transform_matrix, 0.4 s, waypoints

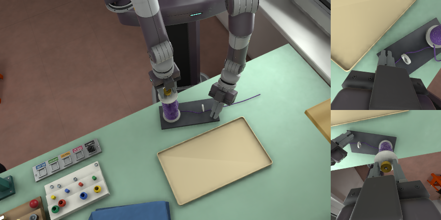R 380 -69 195, -1 0 -100, 33 -95 0, 38. L 410 104 28, 45 -38 -81, -64 -77 0, 5. Base. Camera 972 -35 1089, -50 -5 -87, 9 99 -11
right matrix: 0.945 0.327 -0.005 0.380 0.327 -0.945 -0.004 -0.069 -0.006 0.002 -1.000 0.195; gripper: 0.038
left matrix: 0.621 -0.642 0.450 0.410 -0.517 -0.767 -0.380 0.104 0.589 0.003 -0.808 0.028; gripper: 0.005
base: 0.000 0.000 0.000

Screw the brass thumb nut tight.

right matrix: 0.940 0.340 -0.006 0.381 0.340 -0.940 -0.004 -0.069 -0.007 0.002 -1.000 0.195; gripper: 0.000
left matrix: 0.627 -0.640 0.445 0.409 -0.519 -0.768 -0.374 0.104 0.581 0.003 -0.814 0.023; gripper: 0.007
